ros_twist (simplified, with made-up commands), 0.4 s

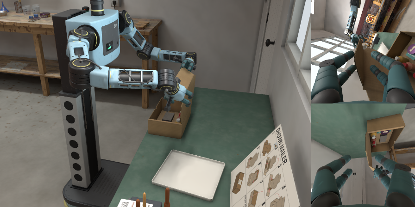R 531 -227 1030, 13 72 -68, -98 19 2, 52, tips 18 -34 131, 19 34 131, -19 34 131, -19 -34 131. L 477 104 1027, 2 -100 0, -33 -1 -94, 35, tips 19 24 131, 19 -27 131, -19 -24 131, -19 24 131. Base. Camera 759 -1394 1619, -25 85 -46, 96 28 1

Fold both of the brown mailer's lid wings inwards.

right_twist: {linear: {x: 0.000, y: 0.000, z: 0.000}, angular: {x: 0.00, y: 0.00, z: 0.00}}
right_gripper: {position: 0.052}
right_thumb: {thumb_x: 0.000, thumb_y: 0.000, thumb_z: 0.000}
right_index: {index_x: 0.000, index_y: 0.000, index_z: 0.000}
right_middle: {middle_x: 0.000, middle_y: 0.000, middle_z: 0.000}
right_ring: {ring_x: 0.000, ring_y: 0.000, ring_z: 0.000}
left_twist: {linear: {x: 0.002, y: 0.001, z: 0.007}, angular: {x: 0.00, y: 0.18, z: 0.00}}
left_gripper: {position: 0.039}
left_thumb: {thumb_x: 0.000, thumb_y: 0.003, thumb_z: 0.000}
left_index: {index_x: 0.000, index_y: -0.003, index_z: 0.000}
left_middle: {middle_x: 0.000, middle_y: -0.003, middle_z: 0.000}
left_ring: {ring_x: 0.000, ring_y: 0.004, ring_z: 0.000}
cmd_vel: {linear: {x: 0.000, y: 0.000}, angular: {z: 0.000}}
